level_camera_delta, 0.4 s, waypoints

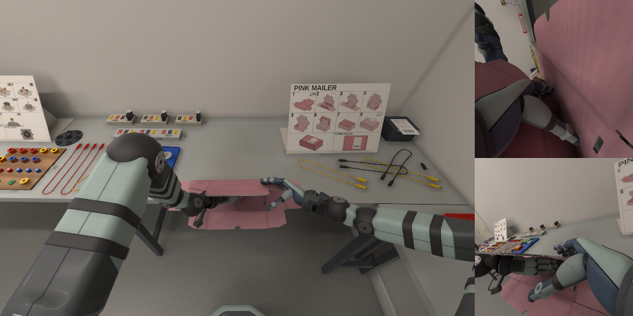R 92 530 338, -94 33 -10, -11 -2 99, 81, tips 13 -10 103, 18 89 104, 3 90 105, -10 92 101. L -29 635 411, 5 66 75, -100 5 2, 81, tips 12 11 103, 18 -89 104, 3 -90 105, -11 -90 102. Base. Head 0 47. Camera 1447, 0 73 68, 100 0 0

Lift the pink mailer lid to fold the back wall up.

R500470570478513503500t500500500i500500500m500500500r497491502 L499511498498499502493t512490503i505514503m500500500 B500500500
